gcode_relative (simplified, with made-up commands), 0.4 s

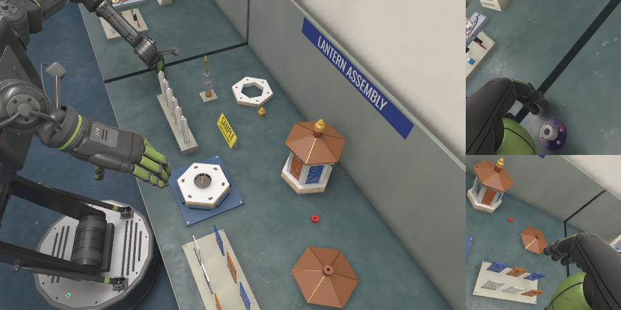R 399 -284 1201, 0 0 -100, 100 0 0, 96, tips 15 -12 123, 21 106 124, 4 106 125, -13 107 122, -28 104 102. L 363 501 780, 0 0 -100, -2 -100 0, 67, tips 15 -6 124, 24 -88 126, 7 -88 125, -10 -40 66, -22 -39 59. Base. Camera 547 -664 1731, 6 60 -80, 100 -10 0

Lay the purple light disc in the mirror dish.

T1 G91 G1 X0.4 Y0.0 Z-0.1
T2 G91 G1 X-0.5 Y-0.1 Z-1.3 A0.0 B0.0 C0.0 S60.1
T2 M100 (thumb) -0.1 -6.3 0.2
T2 M100 (index) 0.7 4.2 -0.1
T2 M100 (middle) -0.1 5.2 -0.4
